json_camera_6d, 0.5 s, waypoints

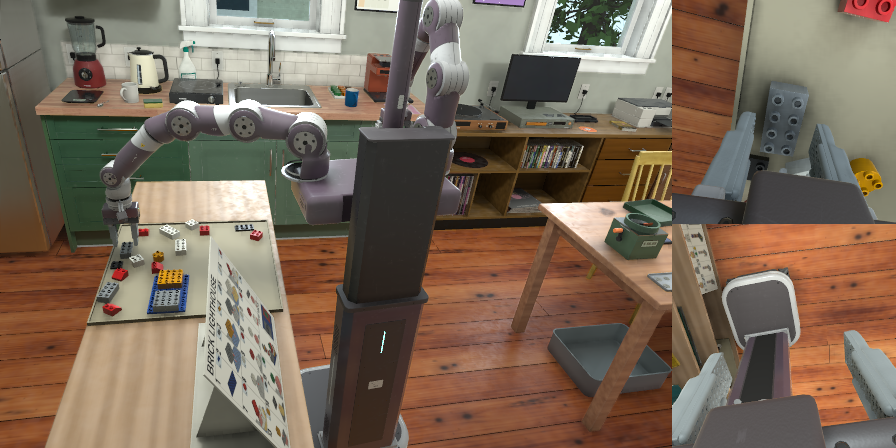R 190 -270 1641, -8 87 49, 96 -7 28, 94. L -638 52 1455, -9 86 50, 96 -5 26, 46. Base. Camera 866, 8 -86 -50
{"right": {"position": [0.190, -0.270, 1.641], "rotation": [-0.281, -0.496, 0.822, 0.956, -0.072, 0.284], "gripper": 0.094}, "left": {"position": [-0.638, 0.052, 1.455], "rotation": [-0.252, -0.501, 0.828, 0.964, -0.054, 0.261], "gripper": 0.046}, "base": [0.000, 0.000, 0.000]}

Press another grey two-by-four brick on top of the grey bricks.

{"right": {"position": [0.190, -0.270, 1.641], "rotation": [-0.281, -0.496, 0.821, 0.956, -0.072, 0.284], "gripper": 0.094}, "left": {"position": [-0.641, 0.071, 1.465], "rotation": [-0.252, -0.501, 0.828, 0.964, -0.053, 0.262], "gripper": 0.046}, "base": [0.000, 0.000, 0.000]}
